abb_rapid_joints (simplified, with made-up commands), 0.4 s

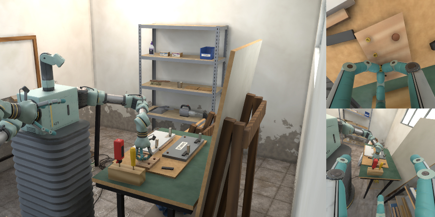R joints 49 63 7 105 -80 110 -140, 374 -301 462, 19 94 -29, 95 -25 -17, 142, tips 0 -82 147, 71 41 147, -71 41 147. L joints 77 47 -90 106 -132 100 39, 474 242 39, 0 0 -100, 98 19 0, 6, tips 0 12 132, 9 -6 132, -9 -5 132. Torso joints 402. Base. Camera 1343 -1160 859, -44 85 -29, 88 47 1
T_ROB_R: MoveAbsJ [49.1,62.9,7.3,105.0,-80.5,109.7,-139.8], v10, fine, tool0;
T_ROB_R: g_MoveTo 142.1;
T_ROB_R: Set_thumb [0.0,-81.8,146.7];
T_ROB_R: Set_index [70.7,40.8,146.7];
T_ROB_R: Set_middle [-70.7,40.8,146.7];
T_ROB_L: MoveAbsJ [76.9,47.3,-89.9,105.7,-132.1,99.8,39.3], v10, fine, tool0;
T_ROB_L: g_MoveTo 6.0;
T_ROB_L: Set_thumb [0.0,11.5,132.3];
T_ROB_L: Set_index [9.4,-5.7,132.1];
T_ROB_L: Set_middle [-9.2,-5.1,132.1];
Set_torso [402.4];
Set_base [0.0,0.0,0.0];

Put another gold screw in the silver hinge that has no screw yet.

T_ROB_R: MoveAbsJ [49.1,62.9,7.3,105.1,-80.5,109.7,-139.8], v10, fine, tool0;
T_ROB_L: MoveAbsJ [80.6,54.8,-89.6,109.1,-129.4,102.1,33.9], v150, fine, tool0;
T_ROB_L: g_MoveTo 3.4;
T_ROB_L: Set_thumb [0.0,10.6,131.8];
T_ROB_L: Set_index [7.6,-4.1,131.9];
T_ROB_L: Set_middle [-7.4,-4.6,131.9];
Set_base [0.1,-0.2,0.0];
